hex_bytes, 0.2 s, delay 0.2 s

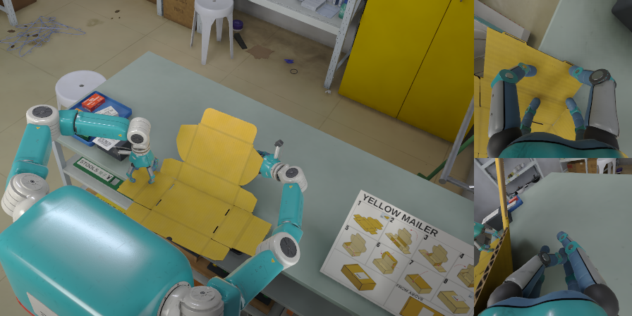R 159 1169 1087, -57 35 74, 47 88 -5, 0, tips 0 20 110, 18 0 130, 0 24 130, -18 0 131. L -225 1258 1055, 0 100 0, -67 0 74, 67, tips 0 40 123, 41 0 123, 0 -40 123, -40 0 123. Base. Camera 2072, 6 73 68, 100 -9 0

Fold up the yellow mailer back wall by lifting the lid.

73A6AD73482366474CFFF80080080080080080080080080080080080080080080080080080072D800800800800800800800800800800800800800800800
